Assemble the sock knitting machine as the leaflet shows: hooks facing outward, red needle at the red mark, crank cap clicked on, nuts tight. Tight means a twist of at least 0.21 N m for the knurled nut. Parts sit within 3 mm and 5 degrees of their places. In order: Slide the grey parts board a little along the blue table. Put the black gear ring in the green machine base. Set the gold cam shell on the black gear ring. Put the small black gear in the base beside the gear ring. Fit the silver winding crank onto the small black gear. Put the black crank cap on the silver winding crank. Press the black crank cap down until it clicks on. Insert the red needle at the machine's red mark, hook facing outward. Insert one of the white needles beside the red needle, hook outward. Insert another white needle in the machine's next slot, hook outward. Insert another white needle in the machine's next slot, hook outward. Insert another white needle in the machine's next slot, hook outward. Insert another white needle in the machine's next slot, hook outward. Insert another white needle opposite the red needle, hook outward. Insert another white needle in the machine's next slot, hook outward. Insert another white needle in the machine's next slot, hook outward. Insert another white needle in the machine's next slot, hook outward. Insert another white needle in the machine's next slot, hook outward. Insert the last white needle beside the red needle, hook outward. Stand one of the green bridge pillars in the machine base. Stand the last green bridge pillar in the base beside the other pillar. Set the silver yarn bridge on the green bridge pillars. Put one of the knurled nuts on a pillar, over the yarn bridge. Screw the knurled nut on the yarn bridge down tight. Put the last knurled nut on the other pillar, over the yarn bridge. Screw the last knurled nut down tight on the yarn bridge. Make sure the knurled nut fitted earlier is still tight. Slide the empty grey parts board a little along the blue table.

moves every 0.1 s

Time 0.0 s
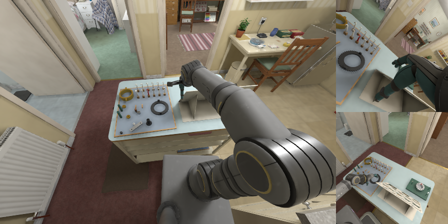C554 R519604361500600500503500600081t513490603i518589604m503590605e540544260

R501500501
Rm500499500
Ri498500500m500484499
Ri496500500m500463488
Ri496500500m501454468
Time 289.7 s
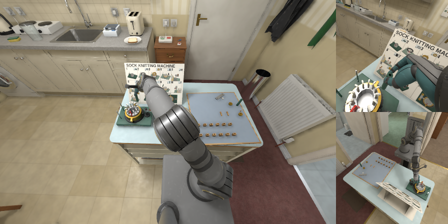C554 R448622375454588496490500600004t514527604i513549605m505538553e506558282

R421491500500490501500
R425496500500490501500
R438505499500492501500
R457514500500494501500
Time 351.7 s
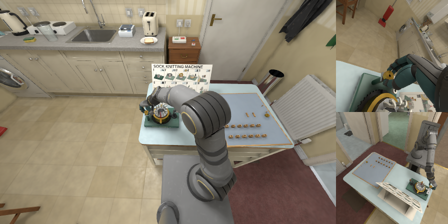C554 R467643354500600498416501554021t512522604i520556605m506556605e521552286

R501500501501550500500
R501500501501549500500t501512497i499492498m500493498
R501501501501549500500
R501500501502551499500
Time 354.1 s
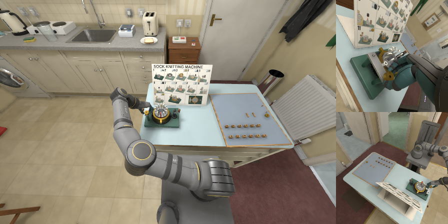C554 R467643354499600500592501538026t512519605i519557605m505558605e479591271

R501499498500424499500
R502500499501423499500t500499500i500502500m500503500
R502501499501423499500
R503502499501423499500
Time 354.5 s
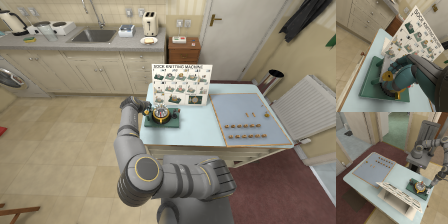C554 R467643354499600499532502595030t512517605i519560605m505561606e486573258

R502502499501428499500i501501501
R500500499502438500500
R499496500502448501500i501501500e567464550
R498495500501455501500
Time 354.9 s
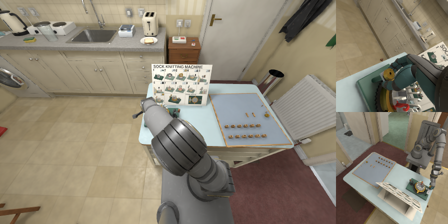C554 R468644354501600499461502592031t512517605i520561606m505561605e508554272

R499495501501456501500
R500494502501455501500
R500494502501453502500
R500495502500448502500
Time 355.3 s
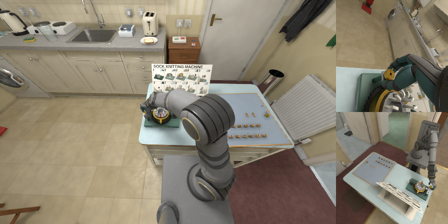C554 R468643354502600500422502563032t512517605i520562605m505561605e522551285

R499497502499439502500
R499497502499430502500e500524543
R500498502499425502500
R501499501499423502500
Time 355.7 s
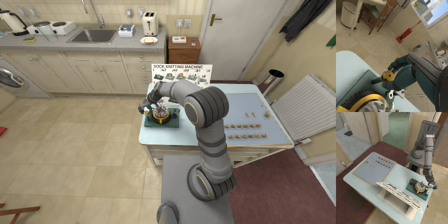C554 R467643354501600501400501496032t512517605i520561605m505561605e524557297

R502500501499423501500
R503500501499423500500
R503500501499423500500
R503500501499434500500
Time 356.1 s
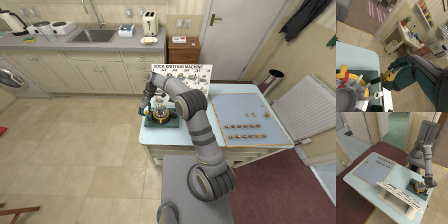C554 R467642354500600501439501421032t512517605i520561605m505561605e518573311

R503500501499457500500
hold
hold
hold
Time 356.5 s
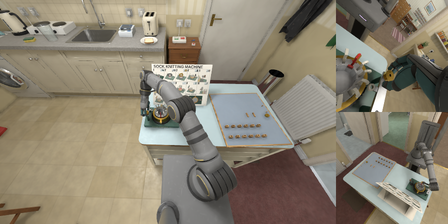C554 R467643354499600500472500404032t512517605i520561605m505561605e513584315

hold
R501499500500502500500t501503500i500498500m500497500
R501499500500504500500t501506500i500495500m500495500
R501499500500506500500m500495500
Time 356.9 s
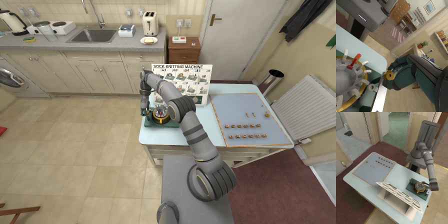C554 R467643354500600500470500405025t513521605i520559605m505559606e513583315

R501499500500511500500t500505500i500495500m501499500
R501500500500528500500t500502499i499499500m500498499e511474491
R501500500500547500500t501507498i499497499m500495498
R502499500500561500500t501510497i499496498m500493497
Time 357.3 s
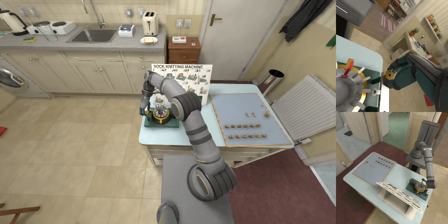C554 R467643354500600500440500420022t513522604i520557605m505557605e516577313

R502499500500568500500t501508498i499496499m500496499
R502498500500570500500t501509498m500496499
R502498500500571500500t501510497i499495499m500495498
R502499500500571500500t502512497
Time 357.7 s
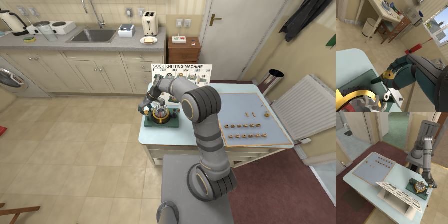C554 R467643354501600500401501486022t513523604i520557605m506557605e523560301

R502499499500570500500
R502499499501567500500t502513497i499494499m499494499
R502499499501564500500
R502500500501559500500
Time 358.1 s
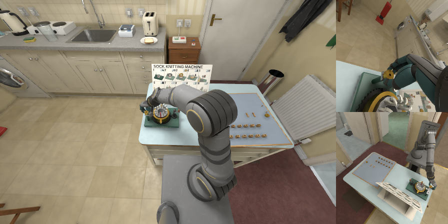C554 R468643354501600499418501558021t513524604i520558606m505558606e524552288

R501500500501553500500
R500500500501548500500t501510497i499491498m500492497
R500500500501548500500e447514454
R500500501501553499500
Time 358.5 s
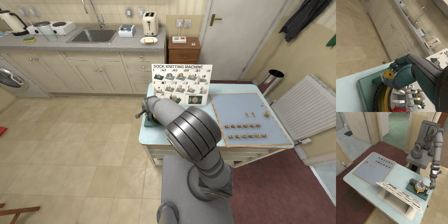C554 R467643354499600498462502593021t513524604i521558606m505557605e513552275

R500499501501558499500
R500497501502564498500
R499497501502567498500t500511497m500495499
R499497501502569498500
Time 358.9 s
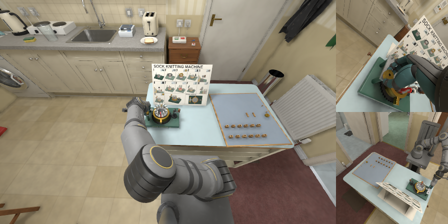C554 R468643354498600498532502595021t513522604i521557605m505555605e492566261

R499498501502570498500
R500498501501571498500
R500499501500571498500
R501499501499571498500t503514496i499495498
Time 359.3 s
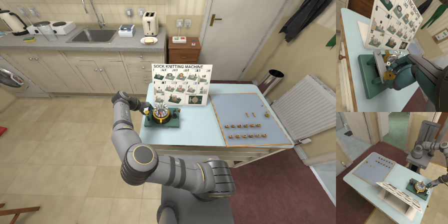C554 R467643354498600500590502543021t510522604i520556605m504556606e481584268

R501499501499562498500
R502499500499541498500
R502499500499521498500t505513497
hold
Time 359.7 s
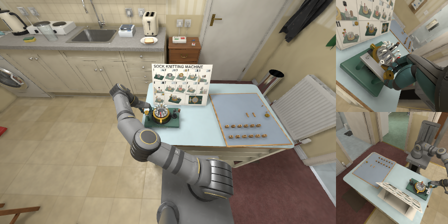C554 R467643354500600500600500499021t511523604i521557605m504556606e482592284

hold
hold
R502498501500492500500t504511497
R502498501500481500500t501505499i499498499m500498499
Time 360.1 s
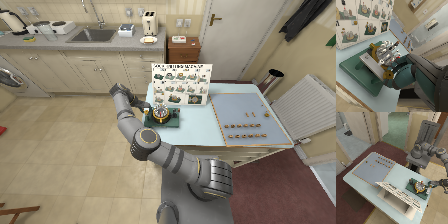C554 R467643354499600500600501501021t512523604i520557605m504556606e482592285

R502498501500461500500t500499500i500501500m500501500
R501499501500443499500i500501500
R501499499500430499500t500499500i500502500m500502500e504464437
R502499498500425498500t499499500i500503500m500502500
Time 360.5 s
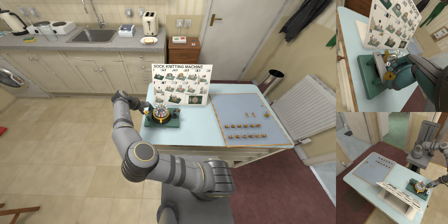C554 R467643354498600499581502558026t512520605i520558605m504558606e481584270

R502499498501423498500t499498500i500503500m500503500
R503500499501423499500i500501500
R502501499501422499500t500498499
R502502499500424499500t500499499
